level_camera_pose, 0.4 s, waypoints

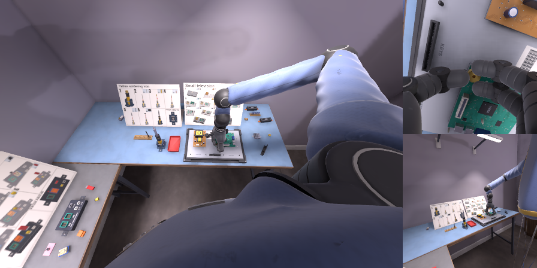R 100 752 447, 0 100 -1, -24 1 97, 2, tips 0 -12 158, 15 11 160, -15 14 160. Base. Head -22 54. Camera 1577, 0 81 58, 100 0 0
R525688362500600499476501597002t500500500i500500500m500500500 B500500500 E500500

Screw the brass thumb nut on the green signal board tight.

R525687362500600499472501596000t500502499i500498499m500498499
